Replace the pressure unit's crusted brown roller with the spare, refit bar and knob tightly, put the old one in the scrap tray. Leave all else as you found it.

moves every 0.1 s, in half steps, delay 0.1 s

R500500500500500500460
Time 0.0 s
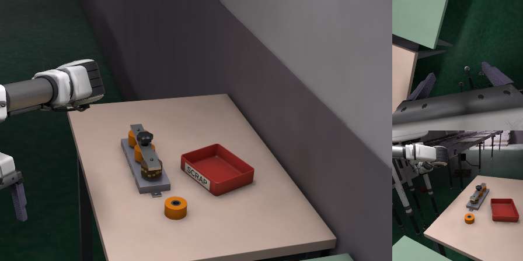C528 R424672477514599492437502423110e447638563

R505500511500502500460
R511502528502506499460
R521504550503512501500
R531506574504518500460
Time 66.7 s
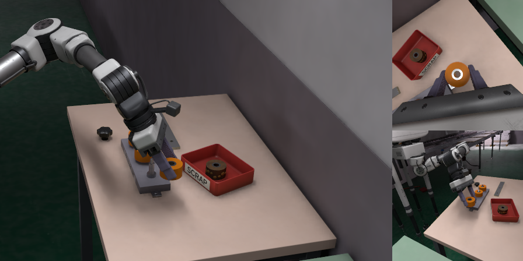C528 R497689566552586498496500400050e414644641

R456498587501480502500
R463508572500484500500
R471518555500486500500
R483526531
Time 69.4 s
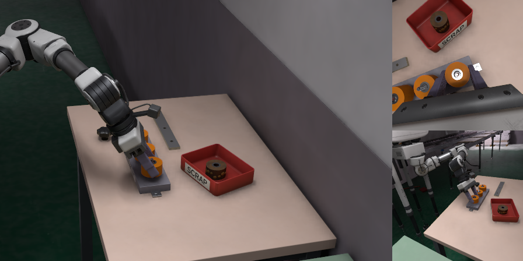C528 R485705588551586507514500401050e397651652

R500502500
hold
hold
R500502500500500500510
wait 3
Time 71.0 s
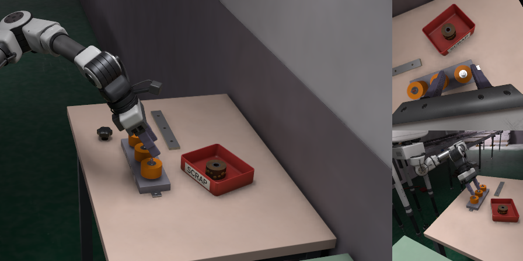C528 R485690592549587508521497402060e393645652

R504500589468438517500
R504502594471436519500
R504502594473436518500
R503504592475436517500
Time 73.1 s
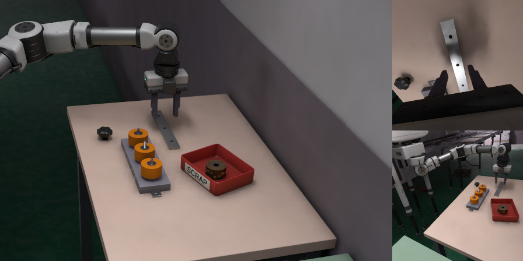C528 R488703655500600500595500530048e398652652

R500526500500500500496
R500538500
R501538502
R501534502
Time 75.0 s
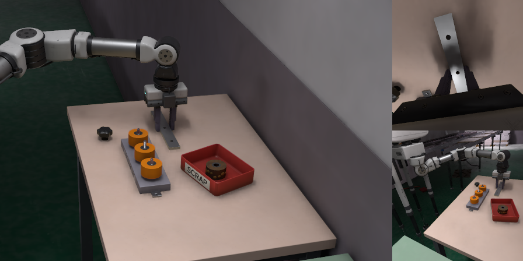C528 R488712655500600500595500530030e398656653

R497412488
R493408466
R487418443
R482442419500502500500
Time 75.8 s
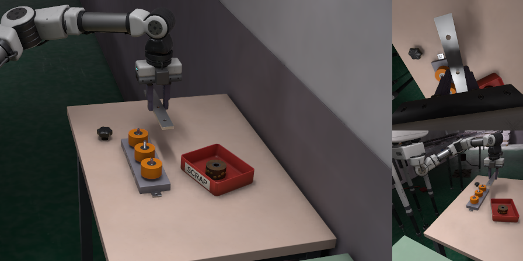C528 R483687633500600501596500529030e396641650

R478502394e510494494
R481506408
R485514428
R491524458
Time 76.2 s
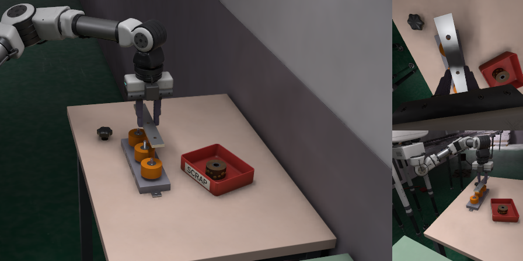C528 R479688611500600501596500529030e397639648

R498532484
R499522498
R500508500
hold
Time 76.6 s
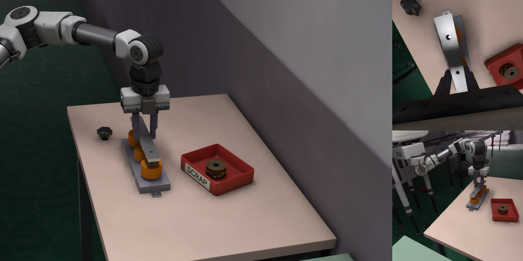C528 R478693606500600500596500529030e399641648

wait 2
R501502502
R503506501500498500500
R503510501
R500510500
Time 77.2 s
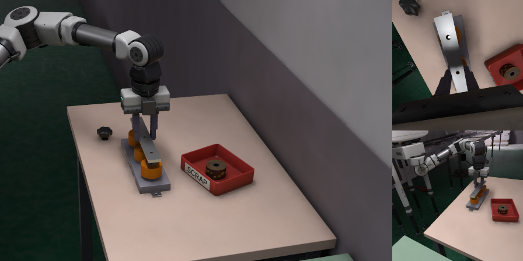C528 R478694606500600500595500530030e399641648

hold
hold
R500500500
hold
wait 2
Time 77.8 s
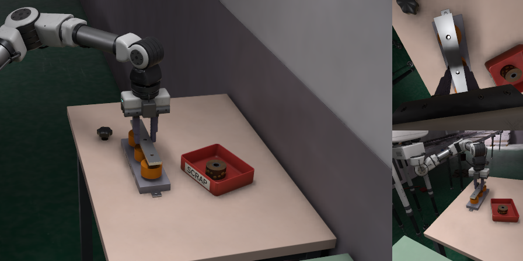C528 R478696606500600500595500530030e399642648

R500506500
R500514500
R500518500
R500516500
R500510500
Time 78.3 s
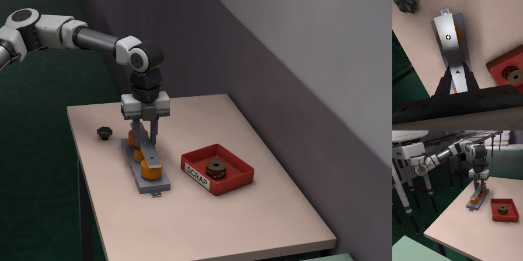C528 R478698606500600500595500530030e399643649

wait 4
R500502500500500500514
hold
hold
hold
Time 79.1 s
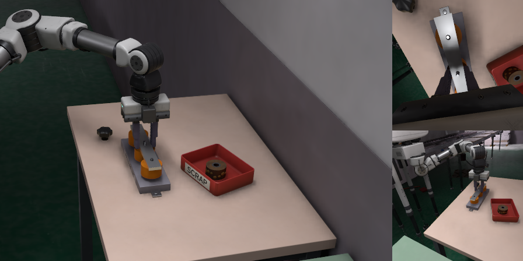C528 R478699606500600500595500530030e399643649

hold
hold
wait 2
R500482500
R497462503500500500510
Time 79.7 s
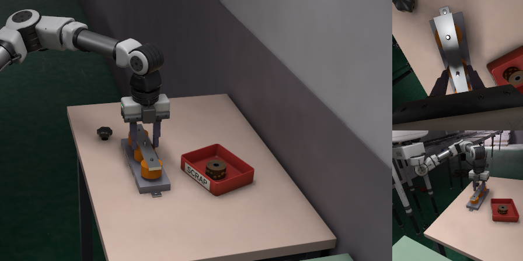C528 R478699606500600500595500530044e399643649

R486454514500498500500
R473458529500494500500
R452474552500488500500
R436490570499484498500e415506531
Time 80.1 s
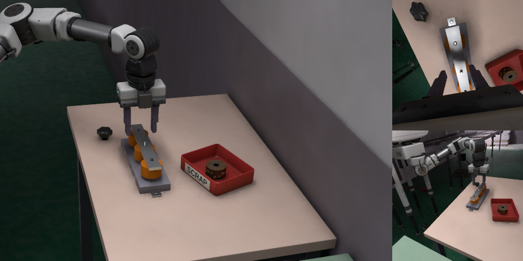C528 R474690610500600500594500533054e395639649

R426500583500484500500e405512531
R424502583500484500500
R425504581500482500500
R432512576500482500500
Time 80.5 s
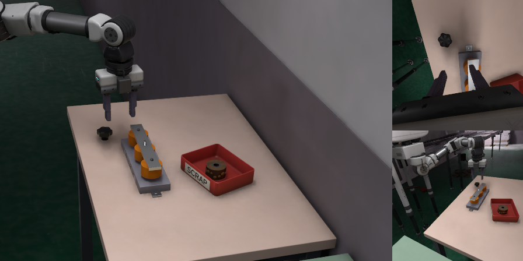C528 R458690627501600500590499544054e375641655

R448532558501488502500
R468548537501494502500
R484550518
R494540507500498500500
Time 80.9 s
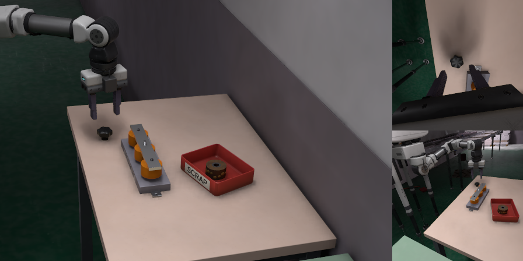C528 R449696637500600500586499551054e361644657

R498524501
hold
hold
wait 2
R501514502
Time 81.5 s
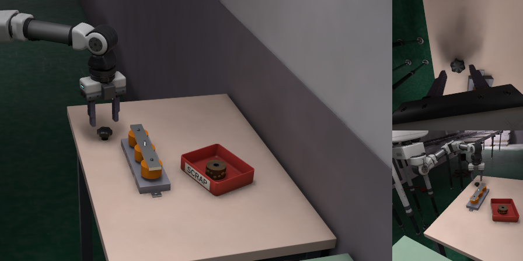C528 R448702638500600500586499552054e360646658

R503528501500498500494
R502534499
R500534500
R500530500
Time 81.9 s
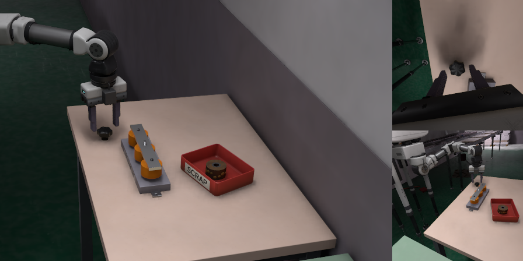C528 R448706638500600500585500553054e360648658

R500524500
R499516498
hold
hold
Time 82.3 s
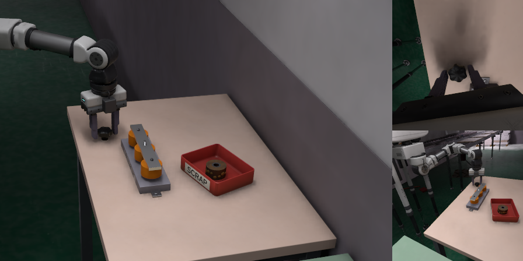C528 R448712638500600500585500553048e360651659

R501498502500500500460
R501498502500500500460
R500500500500500500460
hold
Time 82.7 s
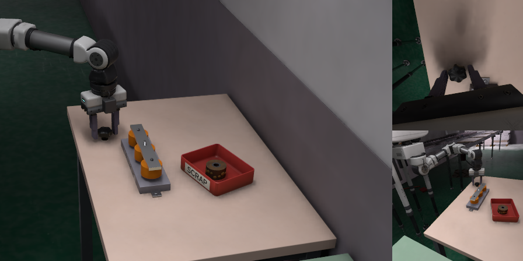C528 R448711638500600500585500553048e360651659

hold
R500500500500500500462
hold
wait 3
R500480500e500500500
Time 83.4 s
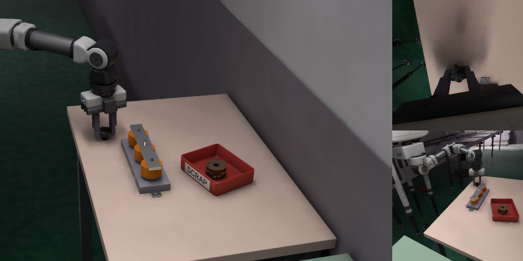C528 R448712638500600500585500553033e360651659

R500456500
R503426497
R510406487
R527404467500496500500
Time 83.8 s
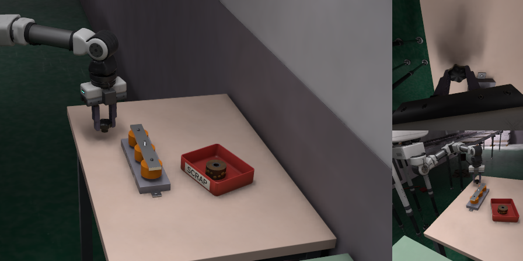C528 R449703638501600500585499553033e360648658

R548420448498492501500
R564450430498490501500
R573476420500488500500
R577492414500486500500
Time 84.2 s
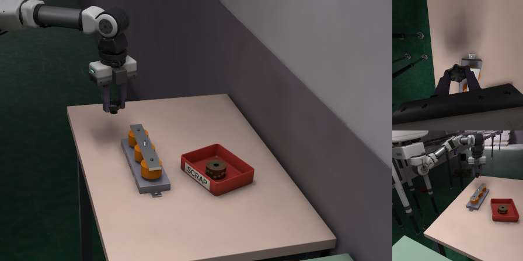C528 R458686628500600500582500557033e372637654

R577500414500486500500e596488471
R570506423499488498500e586498473
R557512440499490498500
R535524464
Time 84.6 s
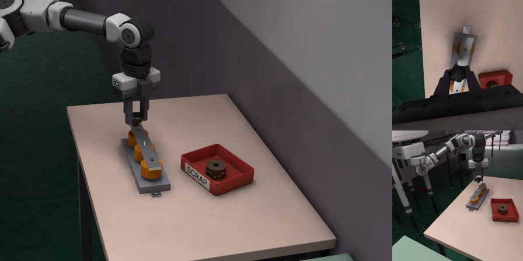C528 R474686611500600500577500564033e392634648

R513532484
R503524497
R500508500
hold
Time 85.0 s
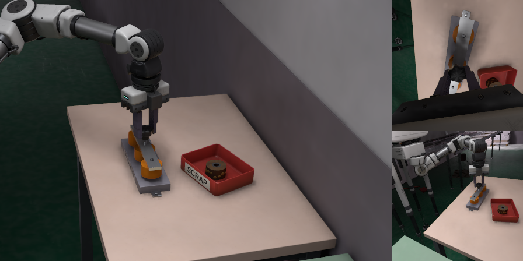C528 R478691606500600500575500566033e398636646

hold
hold
R500506500
R498514501
R498518501
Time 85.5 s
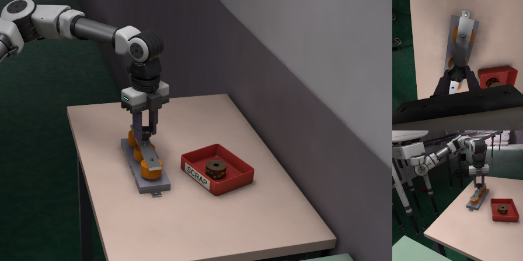C528 R478692606500600500575500566033e397636647

R500516500
hold
R500504500
hold
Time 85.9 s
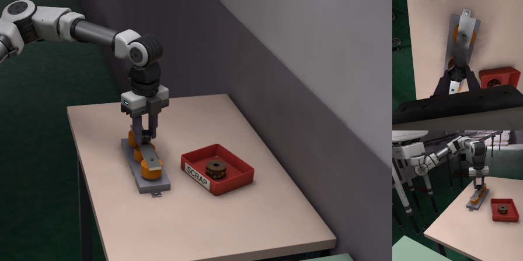C528 R478694606501600500575499566033e397637647

hold
hold
R500504500500526500500
R500504500500554500500
R500504500500582500500
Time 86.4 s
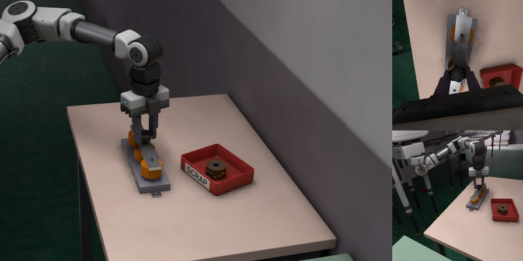C528 R478694606501600500583499556033e398637647

R501504502502600499500
R501504502502608499500e508536510
R501504502502608499500
R501504502502608499500
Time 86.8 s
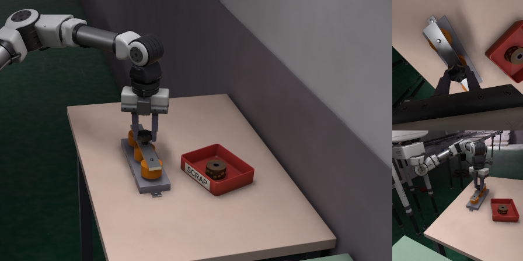C528 R478694605500600499599500489033e399643649

R501504502504610498500
R501504502503610497500
R501504502503610497500e506528504
R501504502503610497500
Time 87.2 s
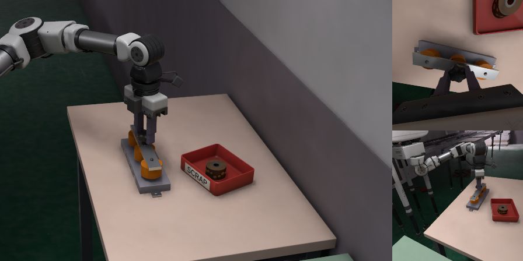C528 R478694605499600499562500421033e401649650

R501504502503608497500e499508503
R501504502502608495500e493496503
R501504502502610495500
R501504502500610496500
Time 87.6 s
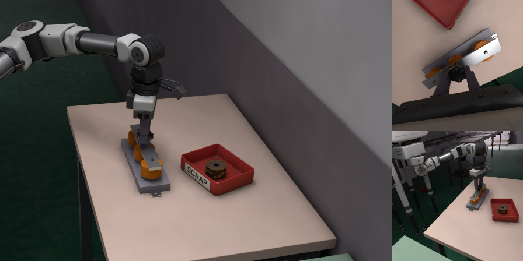C528 R478694606499600500487500401033e401651650

R501504502500610496500e491498504
R500504500500610496500
R500504500500610496500
R500504500500610496500e495510504
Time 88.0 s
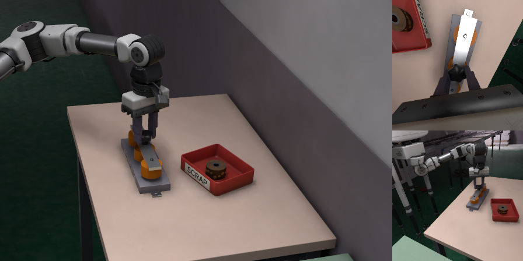C528 R478694606499600500420499440033e402651650

R500504500498610496500e490488502
R500504500498610496500
R500502500498610496500
R500502500498610496500e493508505
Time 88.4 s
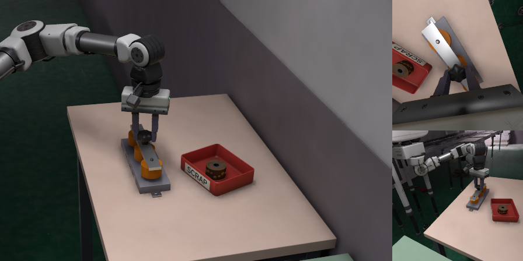C528 R478694606499600501401499515033e402651650

R500502500498608496500e492490501
R500502500498608496500
R498502501499610498500
R498502501499610498500e493498503
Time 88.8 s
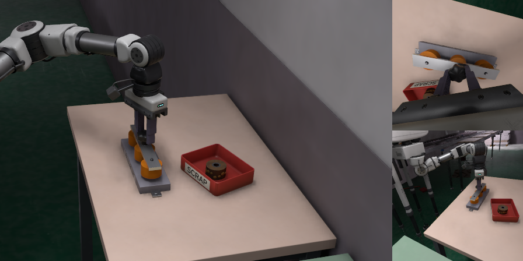C528 R478694606499600501441499581033e401651650

R498502501499606498500
R498502501499596498500
R498502501499582498500
R498502501499562498500
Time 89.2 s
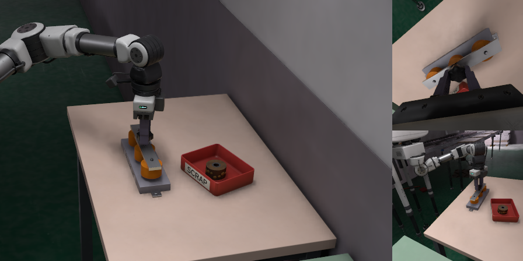C528 R478694606500600500510500599033e402652650

R498502501499544498500
R498502501499524498500
R498502501500510500500
hold
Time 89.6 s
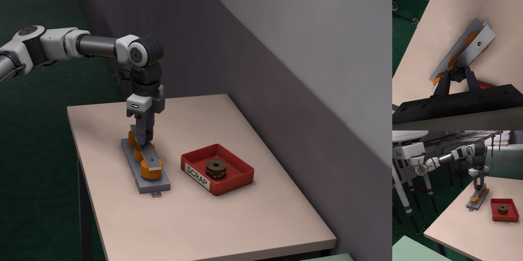C528 R478694606500600500536500593033e402654650

hold
hold
R498502501500500500515
hold
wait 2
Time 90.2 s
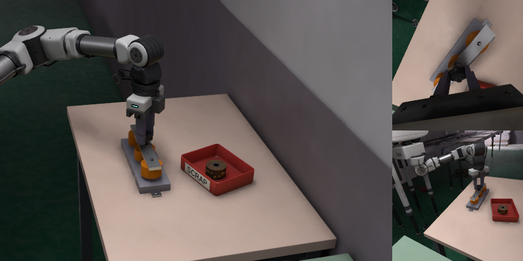C528 R478694606500600500537500593040e402654650

hold
hold
R500500500500484500500
R500500500500460500500
R500500500500432500500
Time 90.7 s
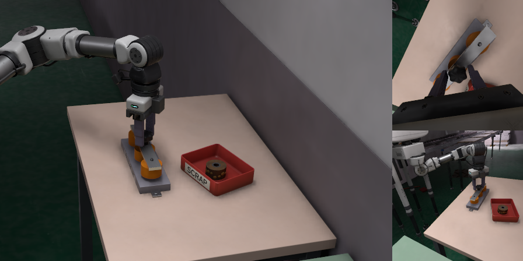C528 R478695606500600500533500594048e402654651

R500500500498408501500e492472497
R500498500497394499500
R501498502498390501500
R500500500498390501500
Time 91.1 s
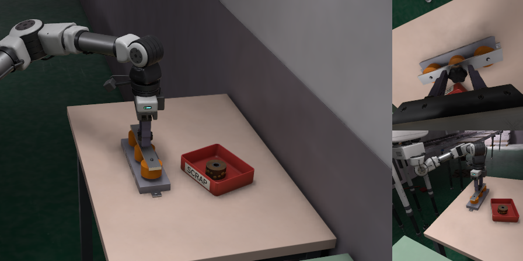C528 R478695606500600500472500596048e400649650

R500500500500390500500
R498500501500390500500
R500498500498390501500
R500500500498390501500
